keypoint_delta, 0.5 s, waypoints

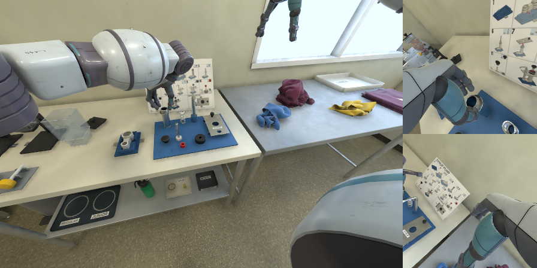R 279 66 631, 0 100 0, -54 0 84, 119, tips 21 -14 152, 30 130 154, 6 130 155. L -188 350 583, 0 100 -1, 98 0 -22, 42, tips 22 -27 153, 33 -90 155, 10 -89 154. Base. Camera 477, 0 68 73, 100 0 0

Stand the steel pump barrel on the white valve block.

R500500500t500500500 L500510499504501500495501502t500500500i500501499m500499500 B500500500
